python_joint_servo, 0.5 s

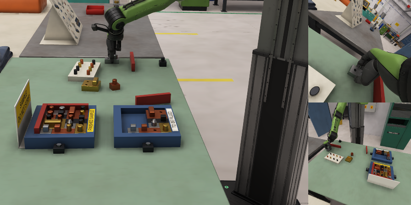R joints 12 35 52 -87 118, 330 -566 21, -2 -2 -100, -67 -74 3, 24, tips 15 26 124, 24 64 125, 7 64 125, -10 41 60. Torso joints 932. Base. Camera 1477 730 558, -68 -62 -39, -69 73 4
arm.servo_j([0.213, 0.603, 0.912, -1.526, 2.054])
arm.gripper.move(0.024)
arm.move_thumb(0.015, 0.026, 0.124)
arm.move_index(0.024, 0.064, 0.125)
arm.move_middle(0.007, 0.064, 0.125)
arm.move_ring(-0.010, 0.041, 0.060)
torso.move(0.932)
base.move(0.000, 0.000, 0.000)

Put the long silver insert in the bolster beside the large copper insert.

arm.servo_j([0.132, 0.647, 1.132, -1.660, 2.022])
arm.gripper.move(0.009)
arm.move_thumb(0.018, 0.053, 0.114)
arm.move_index(0.022, 0.050, 0.120)
arm.move_middle(0.006, 0.053, 0.119)
arm.move_ring(-0.010, 0.042, 0.056)
